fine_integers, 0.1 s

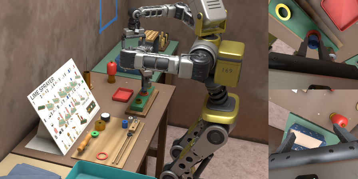R 480 -239 212, 0 0 -100, 76 65 0, 109. L 347 -34 90, 0 0 -100, 53 -85 0, 28. Base. Camera -106 1689 1021, 25 -85 -47, -95 -30 4
47967,-23929,21194,13098,28517,22,10915,34720,-3407,9013,-30214,-8572,1,2836,0,0,0

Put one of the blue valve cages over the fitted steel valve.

48936,-23563,20841,12230,28921,-37,7639,34721,-3415,9012,-30216,-8593,-12,4250,-1,-2,-2
